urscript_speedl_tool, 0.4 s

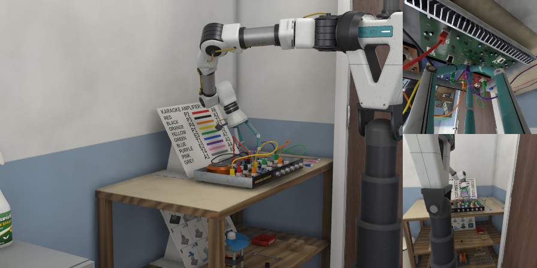R 213 446 2374, 43 90 -8, 56 -19 81, 3, tips 0 -15 197, 3 1 198, -4 2 198. Base. Camera 1345, 0 15 99, 100 0 0

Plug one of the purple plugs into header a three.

speedl(in_tool([-0.002, 0.001, 0.005, -0.01, 0.00, -0.02]), a=5)
rq_move(179)
set_thumb([0.000, 0.013, -0.007])
set_index([-0.014, -0.009, -0.013])
set_middle([0.013, -0.008, -0.013])
set_base([0.000, 0.000, 0.000])
